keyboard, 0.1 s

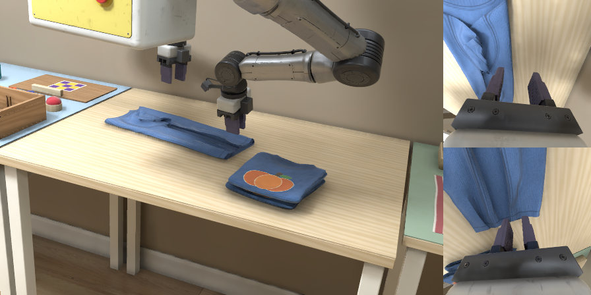R 75 477 1310, 13 97 22, 51 -25 82, 20. L -118 416 1542, 0 100 0, 66 0 75, 47. Base. Camera 1325, 3 38 92, 100 -8 0

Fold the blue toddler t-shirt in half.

R> a2 r1 s2 e2 z29 L> d2 f1 s1 e2 z4
